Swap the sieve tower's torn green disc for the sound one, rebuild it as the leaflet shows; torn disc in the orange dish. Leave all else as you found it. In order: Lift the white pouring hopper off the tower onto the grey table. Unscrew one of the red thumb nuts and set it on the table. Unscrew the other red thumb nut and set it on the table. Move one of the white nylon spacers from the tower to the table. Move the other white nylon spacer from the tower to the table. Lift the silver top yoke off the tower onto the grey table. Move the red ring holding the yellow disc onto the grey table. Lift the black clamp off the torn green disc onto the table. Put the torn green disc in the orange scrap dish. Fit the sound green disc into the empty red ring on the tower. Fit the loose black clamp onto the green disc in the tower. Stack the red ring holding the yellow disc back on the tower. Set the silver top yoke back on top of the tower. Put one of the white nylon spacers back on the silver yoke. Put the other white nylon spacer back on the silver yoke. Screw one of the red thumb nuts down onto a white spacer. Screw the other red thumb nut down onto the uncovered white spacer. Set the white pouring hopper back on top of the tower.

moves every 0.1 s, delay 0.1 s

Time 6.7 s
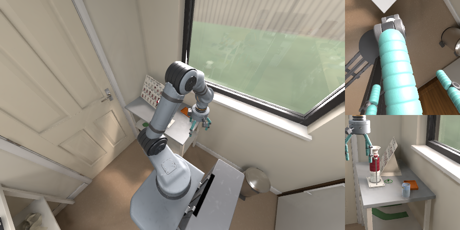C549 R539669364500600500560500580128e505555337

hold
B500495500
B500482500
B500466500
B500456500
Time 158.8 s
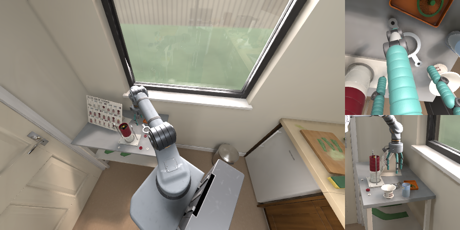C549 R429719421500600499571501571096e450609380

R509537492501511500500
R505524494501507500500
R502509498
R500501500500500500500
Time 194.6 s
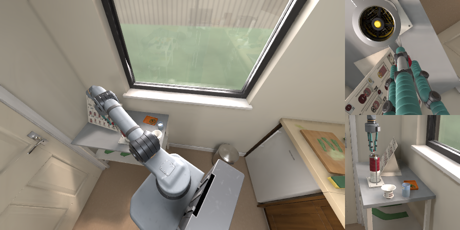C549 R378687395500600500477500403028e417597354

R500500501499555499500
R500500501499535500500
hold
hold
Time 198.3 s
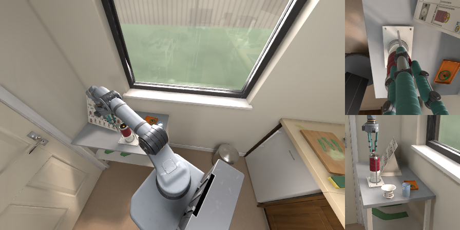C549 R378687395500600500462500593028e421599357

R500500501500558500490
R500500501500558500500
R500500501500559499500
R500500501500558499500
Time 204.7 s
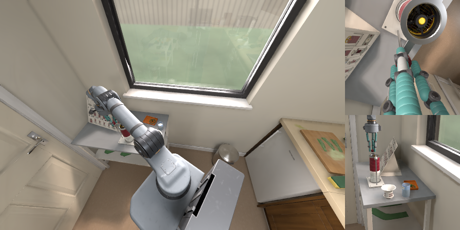C549 R378688395500600500583500445027e419597356

R500500501500558499500
R500500501500559500500
R500500501500559500500
R500500501500558499500
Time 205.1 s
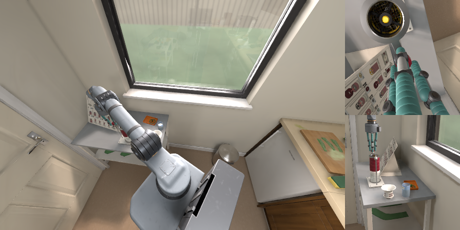C549 R378688395500600500510500401027e418597355

R500500501499558499500
R500500501499555500500
R500500501500534500500
R500500501500512500500
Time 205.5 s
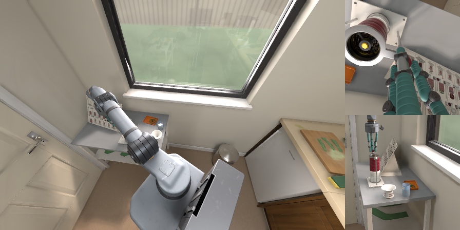C549 R378688395500600500431500428027e417598353

hold
hold
R500500501500475500510
R500500501500451500500
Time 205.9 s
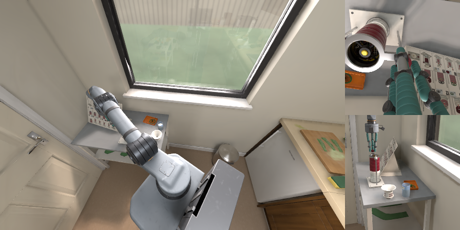C549 R378688395500600500424500435027e417598353

R501500501500442500500
R501500500500441500500
R500500498500441501500
R499500498500442501500
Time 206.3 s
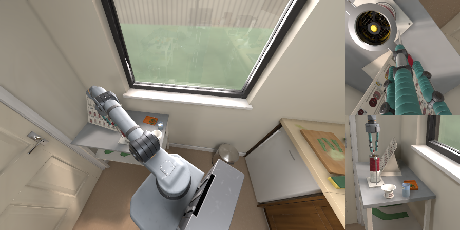C549 R379688395500600500494500400038e418597354

R499500500500441500500
R500500501500441500500
R501500500500442500500
R500500499500442501500
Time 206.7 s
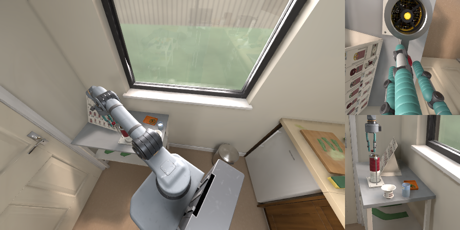C549 R378688395500600500573500432038e419597356

R500500499500442501500
R500500501500441500500
R500500501500441500500
R500500500500442500500
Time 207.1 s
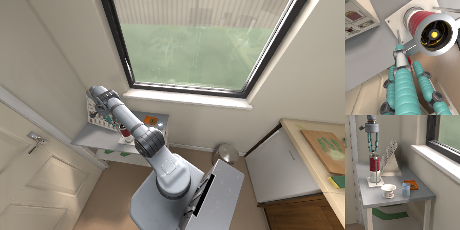C549 R378688395500600500599500513038e420597356

R500500499500443500500
R500500500500442500500
R500500500500441500500
R500500500500442500500
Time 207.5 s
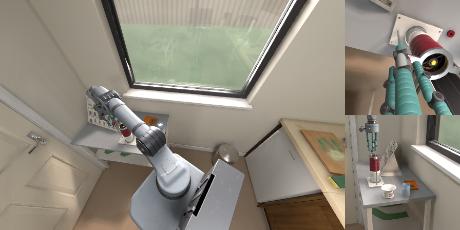C549 R378688395500600500543500590038e421598357

R500500500500441500500
R500500500500442500500
R501500500500442500500
R501501500500441500500
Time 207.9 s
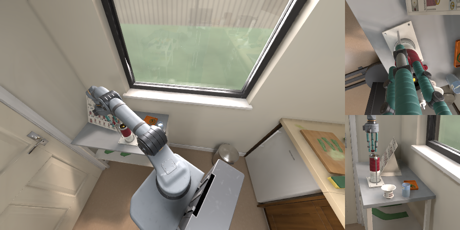C549 R378688395500600500468500595038e421599357

R500500500500442500500
R500500499500450500484
R500500499500491500500
R500500500500535500500e501502501
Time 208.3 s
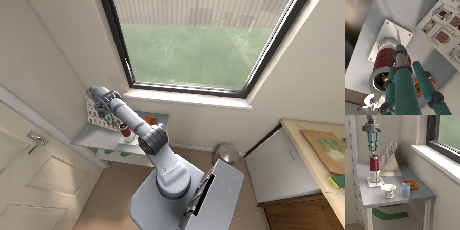C549 R379688395500600500408500539037e422599357

R500500500500555500500
R501500501499559500500
R500500501499558500500
R500500501500559500500
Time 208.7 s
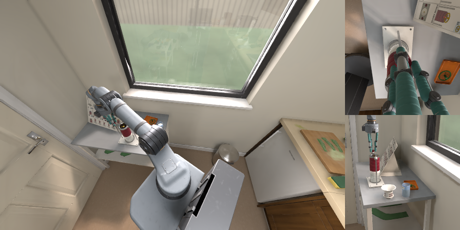C549 R378688395500600500452500588029e422599357

R500500500500559500490
R500500501500559500500
R500500501500558499500
R500500501499558499500
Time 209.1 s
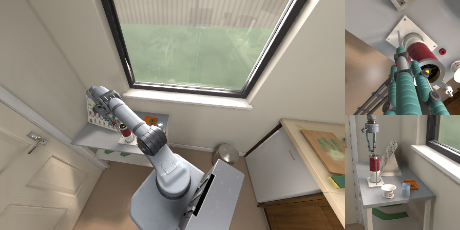C549 R378688395500600500538500592028e421598357

R500500501500559500500
R500500501500559500500e501498500
R500500501500559500500
R500500501500558500500
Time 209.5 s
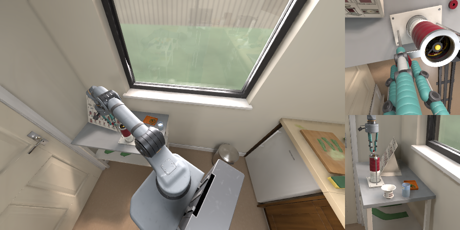C549 R378688395500600500598500518028e420598357

R500500501500558500500
R500500501499558499500
R500500501499558499500
R500500501500558500500
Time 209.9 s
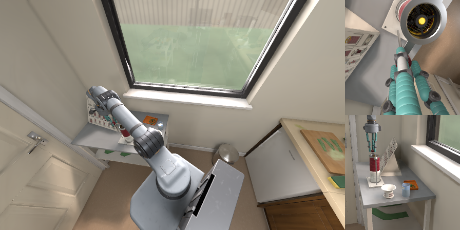C549 R378688395500600500583500444028e419597356

R500500501500559500500
R500500501500558500500
R500500501500559500500
R500500501499558499500
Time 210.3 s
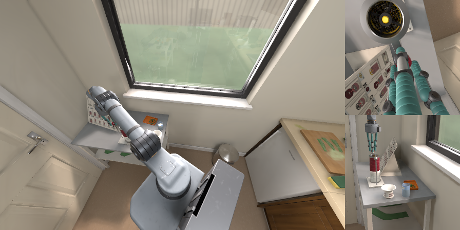C549 R378688395500600500510500400028e418597355

R500500501499558499500
R500500501500555500500
R500500501500533500500
R500500501500512500500
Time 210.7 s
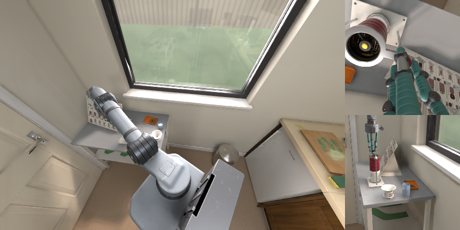C549 R378688395500600500427500432028e417598353

hold
hold
R500500501500499500510
R500500501500499500506
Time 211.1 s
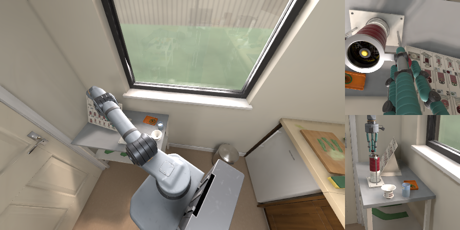C549 R378688395500600500423500436028e417598353

hold
hold
R500499499500499500504
R500491499
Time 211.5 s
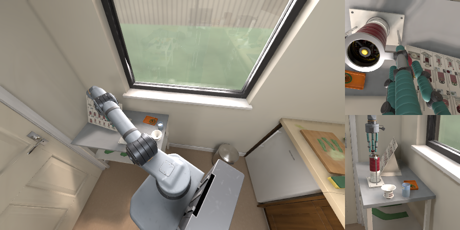C549 R378688395500600500424500435034e417598353

R501483500500498500508
R507477505500488500500
R515475512500475500500
R523473518500466500500
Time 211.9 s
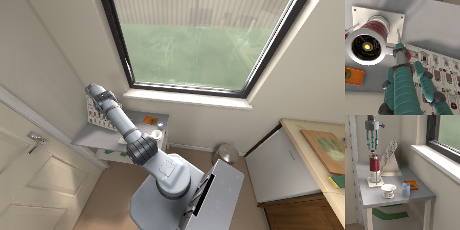C549 R380682396500600500429500429042e418594353

R530474520500460500500
R537481519500458500500
R541490517500458500500e530478515
R542503515500457500500
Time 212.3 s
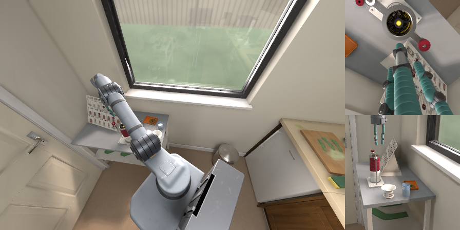C549 R395671405500600501487501401042e431582359

R542515513500458500500
R538524507499458500500
R534530503500458499500
R531535501501458500500
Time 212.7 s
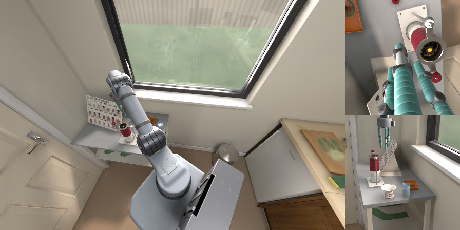C549 R412678409500600500549500413042e441579364

R528538499500458500500
R524540497500458500500
R521542496500457500500
R517543494500458500500
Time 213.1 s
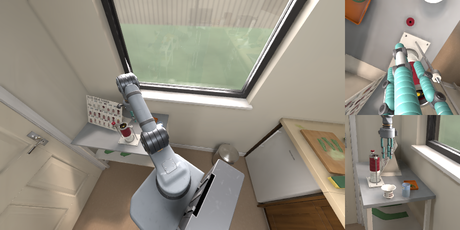C549 R423693408500600500588500453042e445581368

R516544493500458500500
R513544492500458500500
R511545491501457501500
R508545489501458501500
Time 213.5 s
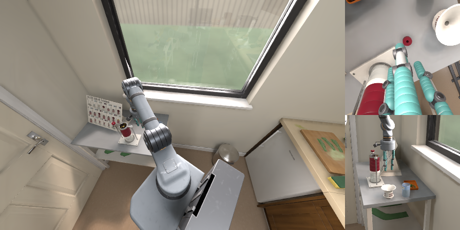C549 R430712405500600499599500515042e446591374

R506544489500459500500
R503537491500465500500
R502529492500473500500
R501515496501485501500
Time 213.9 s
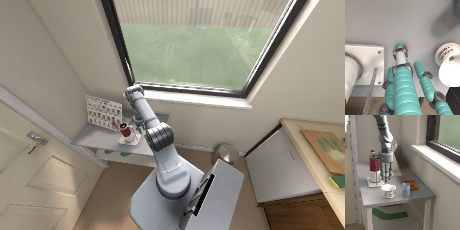C549 R432731400500600500573500568042e445604377

hold
R500499499500499500500
hold
hold
